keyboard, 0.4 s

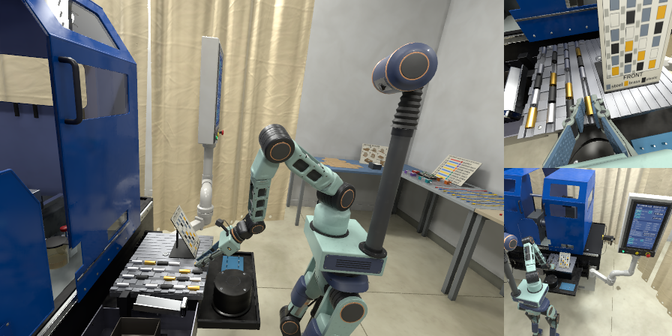R -144 641 871, -71 70 4, -5 -12 99, 17. Base. Camera 1514, 2 26 96, 100 -9 0

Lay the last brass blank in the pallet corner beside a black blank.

> f1 z12
